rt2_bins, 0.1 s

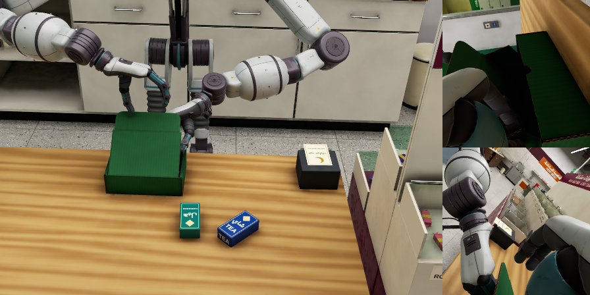R 548 -45 230, 18 32 -93, 1 95 33, 92, tips 21 2 153, 30 114 154, 6 114 155. L 598 50 103, 91 7 -42, -15 98 -15, 0, tips 21 -49 152, 29 -68 154, 6 -68 154. Base. Camera 2080 186 1152, -82 0 -58, -2 100 2

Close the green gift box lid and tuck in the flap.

0 129 128 126 129 129 128 58 128 128 128 128 128 128 128 128 128 128 128 128 128 128 128 254 128 128 128 128 128 128 128 128 128 128 128 128
